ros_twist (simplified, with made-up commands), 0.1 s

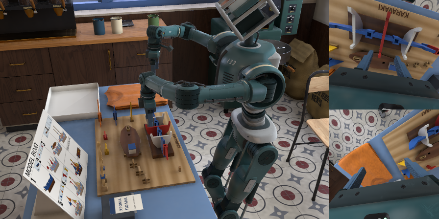R 399 -302 1115, 1 1 -100, 26 97 1, 110. L 469 3 1004, 0 0 -100, -5 100 0, 60. Base. Camera 591 1295 1809, -13 -86 -50, -99 16 -1

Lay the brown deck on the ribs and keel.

right_twist: {linear: {x: 0.000, y: 0.000, z: 0.000}, angular: {x: 0.00, y: 0.00, z: 0.00}}
right_gripper: {position: 0.110}
left_twist: {linear: {x: 0.186, y: 0.143, z: -0.038}, angular: {x: 0.00, y: 0.00, z: 0.00}}
left_gripper: {position: 0.060}
cmd_vel: {linear: {x: 0.000, y: 0.000}, angular: {z: 0.00}}
